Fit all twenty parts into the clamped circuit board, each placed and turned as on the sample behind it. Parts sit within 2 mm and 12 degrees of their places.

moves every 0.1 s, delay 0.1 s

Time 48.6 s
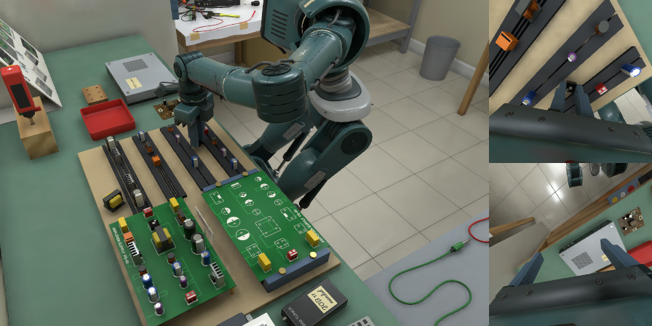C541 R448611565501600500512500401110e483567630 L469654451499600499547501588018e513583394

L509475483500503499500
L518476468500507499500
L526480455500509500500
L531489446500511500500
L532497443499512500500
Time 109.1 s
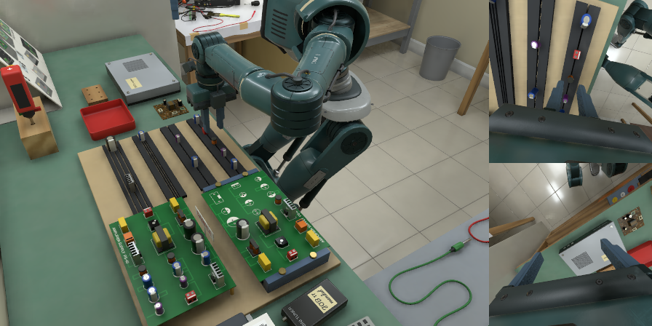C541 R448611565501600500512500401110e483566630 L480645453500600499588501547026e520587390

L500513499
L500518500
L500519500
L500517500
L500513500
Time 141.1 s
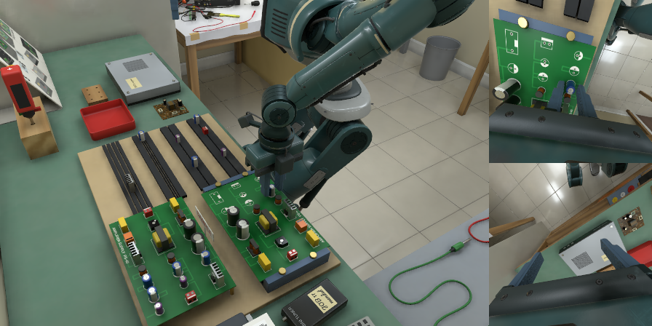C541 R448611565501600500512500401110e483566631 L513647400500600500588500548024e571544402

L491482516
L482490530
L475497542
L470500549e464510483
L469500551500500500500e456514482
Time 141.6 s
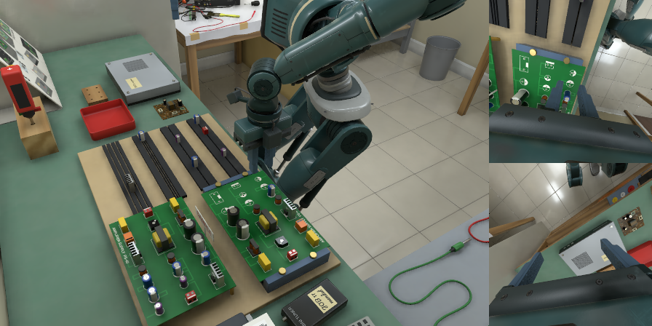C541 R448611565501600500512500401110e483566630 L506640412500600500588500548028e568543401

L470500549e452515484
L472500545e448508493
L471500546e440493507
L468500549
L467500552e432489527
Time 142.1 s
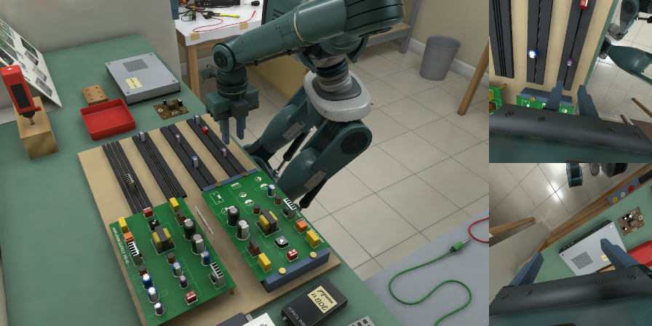C541 R448611565501600500512500401110e483566630 L490640437500600499588501547028e540546397

L466500554e436504522
L466501553e441517519
L467503552e444518524
L471508546500500501500e451517527
L477514536e460523521
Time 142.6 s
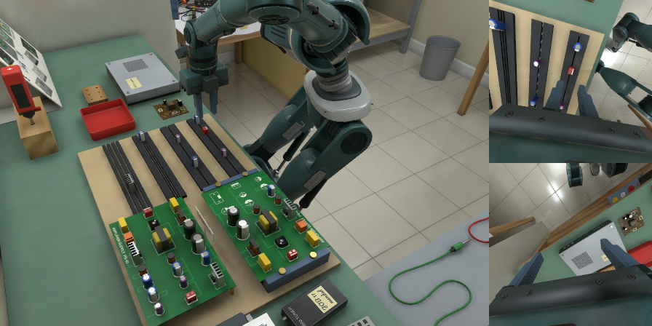C541 R448611565501600500512500401110e483566630 L473640466500600499588501547028e507547410

L484514523e474525509
L492507510e488516502
L497502503e497506498
hold
hold
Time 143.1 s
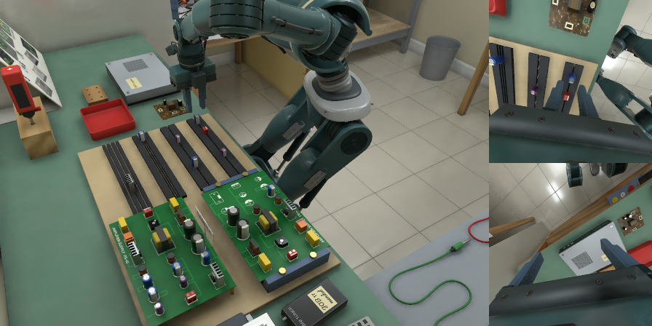C541 R448611565501600500512500401110e483566630 L466645477499600499588501547028e495556416

L500501500
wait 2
L500501500
L500505501500501500500e497506499
L500510502e494513499
L500515502500501500500e493516499
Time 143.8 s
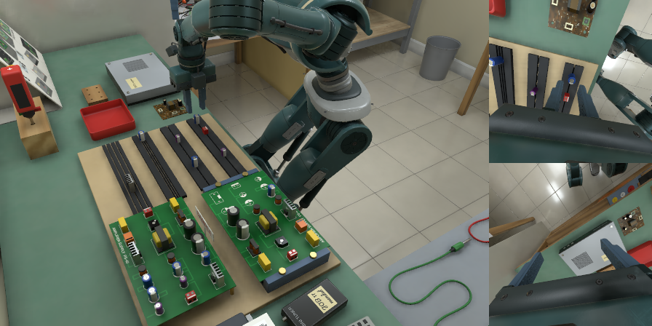C541 R448611565501600500512500401110e483566630 L466646477499600499588501547028e494557416

L500516501500501500500e494516499
L500511500
L500505500
L500502500
hold
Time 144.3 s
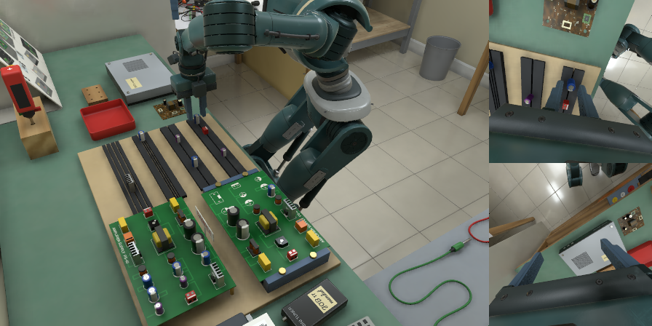C541 R448611565501600500512500401110e483566630 L466652478499600499589501546028e492563415

hold
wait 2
L500498500
L500492500
L500485500500499500500
L500478499
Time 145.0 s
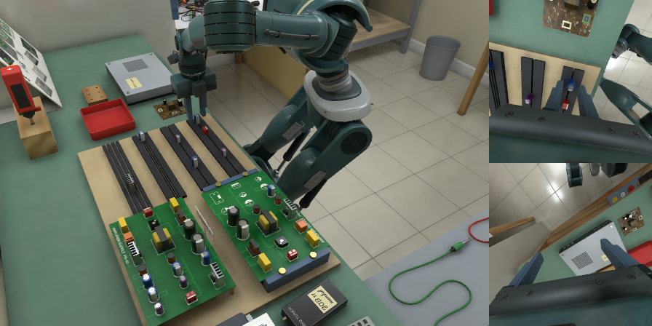C541 R448611565501600500512500401110e483566630 L466652478499600499589501546028e492562415

L500476499
L500485500
L500497500
hold
L500502500
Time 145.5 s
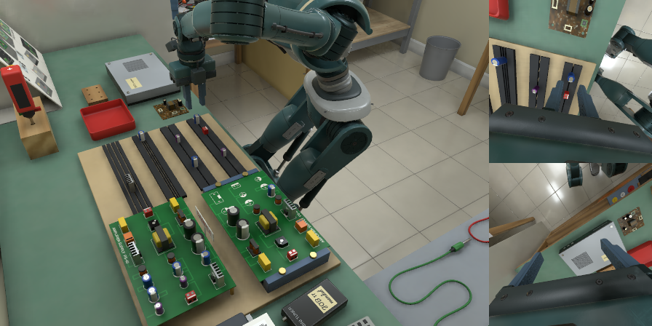C541 R448611565501600500512500401110e483566630 L466643478499600499589501546028e495558414

hold
hold
hold
L500506501
L500513501
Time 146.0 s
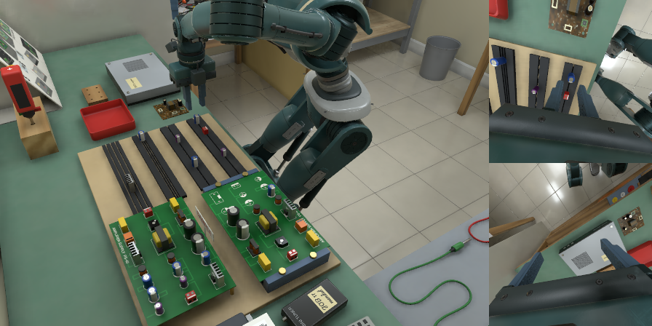C541 R448611565501600500512500401110e483566630 L466643478499600499589501546028e495558414

L500519501500501500500e493511502
L500520501e493513501
L500515500
L500508499
hold
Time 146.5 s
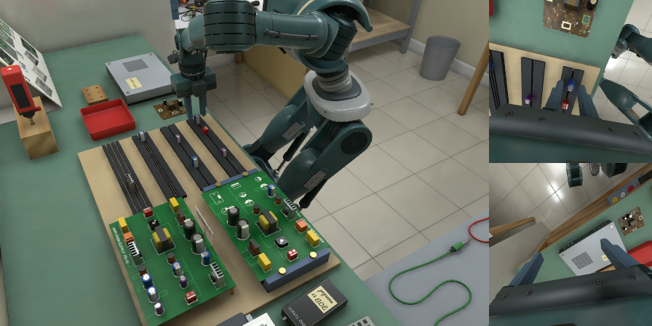C541 R448611565501600500512500401110e483566630 L466652478499600499589501546028e492563416

L500501500
hold
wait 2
L500498500
L500488500
L500479500500499500500
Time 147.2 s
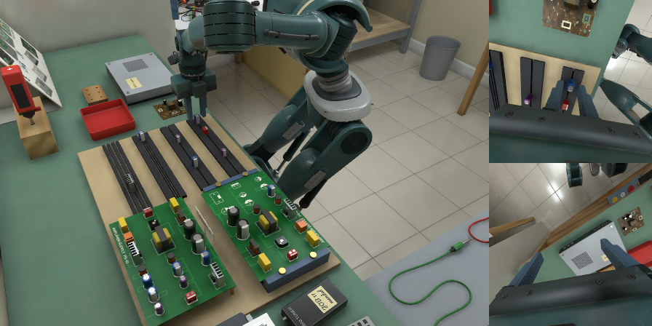C541 R448611565501600500512500401110e483566630 L466652478499600499589501546028e492563416

L500482500
L500491500
hold
hold
hold
L500506500
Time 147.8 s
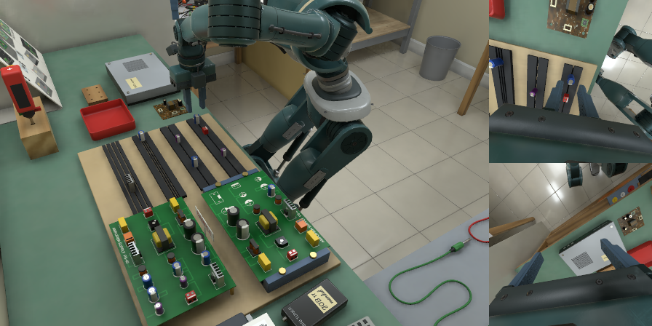C541 R448611565501600500512500401110e483566630 L466645478499600499589501546028e494559415

L500511500
L500515500
L500515500e495510500
L500510500
hold
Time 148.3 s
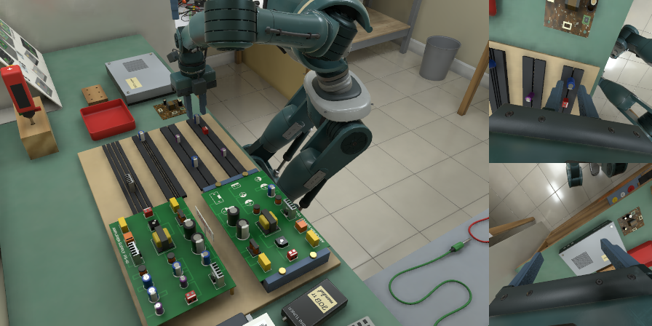C541 R448611565501600500512500401110e483566630 L466651478499600499589501546028e492562416

L500500500
hold
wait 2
L500499500
L500492500
L500485499
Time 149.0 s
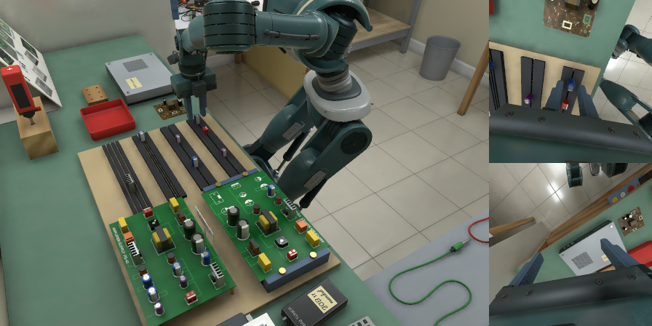C541 R448611565501600500512500401110e483566630 L466652478499600499589501546028e492563415

L500478499
L500476500
L500485501
hold
L500501500
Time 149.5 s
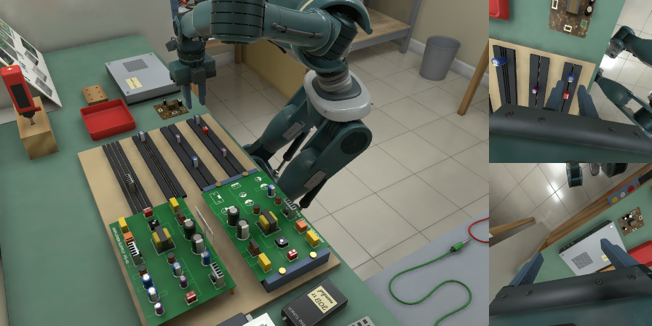C541 R448611565501600500512500401110e483566630 L467642478499600499589501546028e495558414

L500502500
hold
hold
hold
L500507500
L499514500
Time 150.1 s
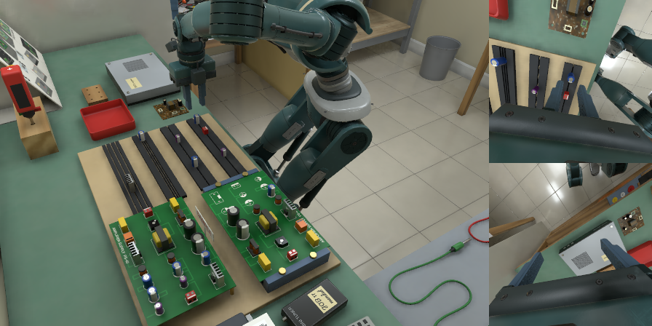C541 R448611565501600500512500401110e483566630 L466643478499600499589501546028e495558414

L499519500e493511502
L500520500e493512502
L500515500
L500509500
hold
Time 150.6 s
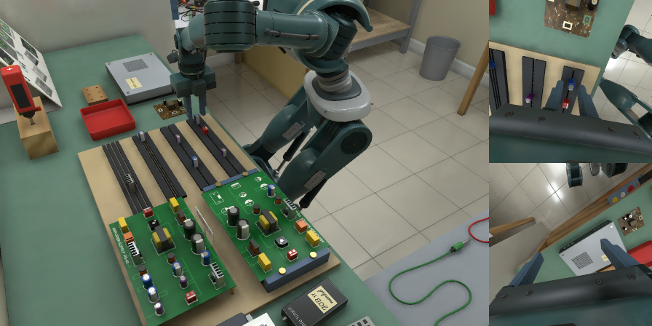C541 R448611565501600500512500401110e483566630 L466651478499600499589501546028e492563416

hold
hold
R500502500 L500501500
R500506500e500505500 L500505499e501505499
R500508500e500508500 L500509499e501509499
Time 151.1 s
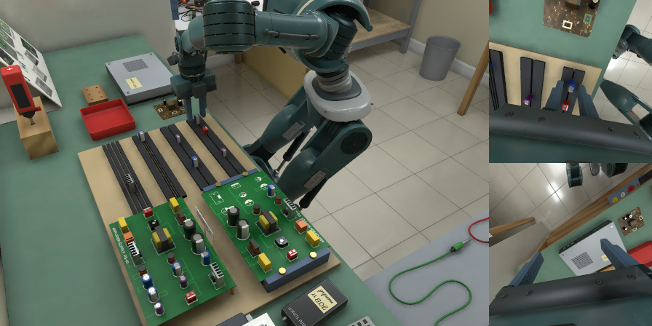C541 R448612565501600500512500401110e483566630 L466653478499600499589501546028e492563416

R500505500 L500506500e501507499
R500501500
hold
hold
hold
hold
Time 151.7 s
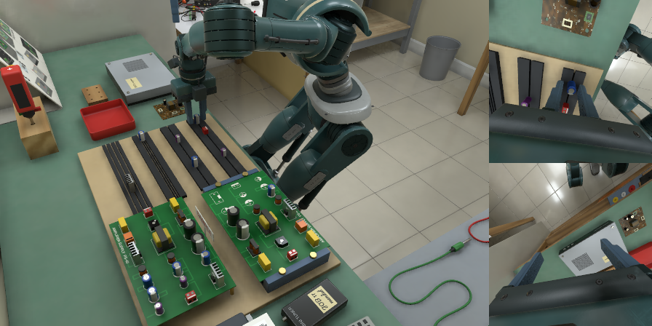C541 R448614565501600500512500401110e483569630 L466655478499600499589501546028e492566415

L501500500500500500471
hold
hold
hold
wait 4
L500493500
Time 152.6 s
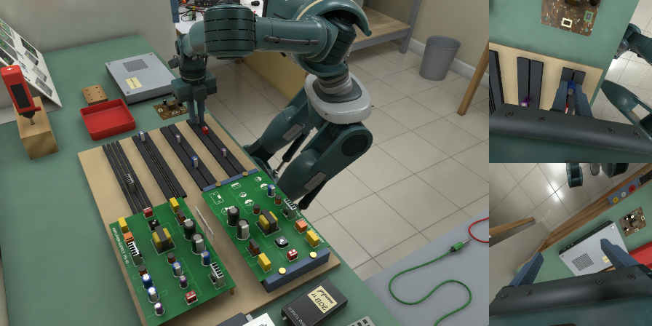C541 R448614565501600500512500401110e484569630 L466655478499600499589501546015e492566415

L500486500500499500500
L502480496500495500500
L505477490500489500500
L509480481500479500500
L512486472500470500500e528496476
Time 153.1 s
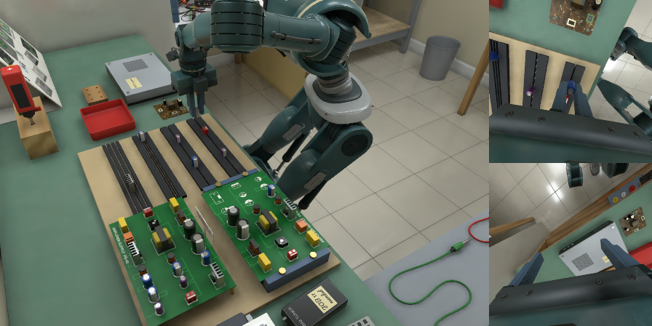C541 R448614565501600500512500401110e484569630 L467647476499600499585502553014e496561413

L514493467501464500500
L515498465501462500500e535495477
L515500464500461499500
L515500465500460499500
L515501465500460499500
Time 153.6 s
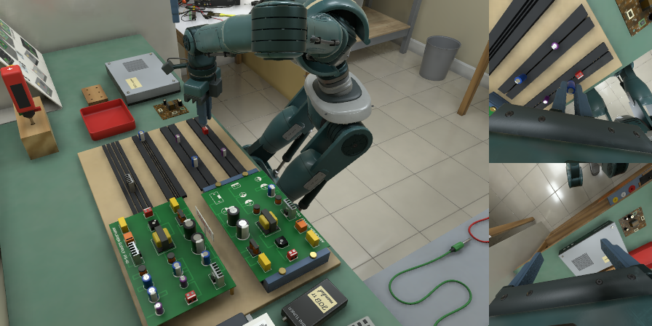C541 R448614565501600500512500401110e483568631 L474643458499600500535501594014e514559400

L516501464500460499500
L515500464500461499500
L515500464500460499500e543529481
L515500464499460499500
L515501464499461500500
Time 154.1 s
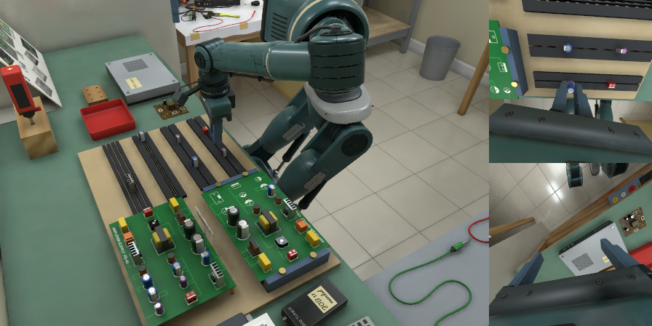C541 R448614565501600500512500401110e484568631 L483643439500600500463499593014e536569389

L515500463499461500500
L515500463499460499500
L514500463499460499500e534554503
L514500463499461499500e528548508
L516500462499460499500e525540511
